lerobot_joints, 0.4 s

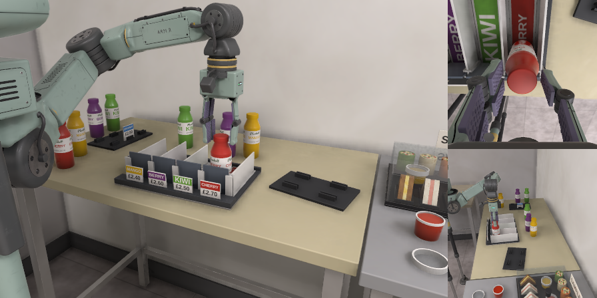R joints -23 114 71 108 -119 -99 -95, 555 -257 997, 0 0 -100, 5 -100 0, 47. Torso joints 594. Base. Camera -127 -595 1241, 85 41 -34, 44 -90 1
{"j1.pos": -22.9, "j2.pos": 113.8, "j3.pos": 70.5, "j4.pos": 108.5, "j5.pos": -119.2, "j6.pos": -99.5, "j7.pos": -94.9, "grip.pos": 39, "t1.pos": 593.6, "forward.pos": 0.0, "left.pos": 0.0, "turn_left.pos": 0.0}

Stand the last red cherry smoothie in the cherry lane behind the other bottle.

{"j1.pos": -25.2, "j2.pos": 116.0, "j3.pos": 67.3, "j4.pos": 106.8, "j5.pos": -122.3, "j6.pos": -102.0, "j7.pos": -93.1, "grip.pos": 39, "t1.pos": 592.5, "forward.pos": 0.0, "left.pos": -0.1, "turn_left.pos": 0.0}
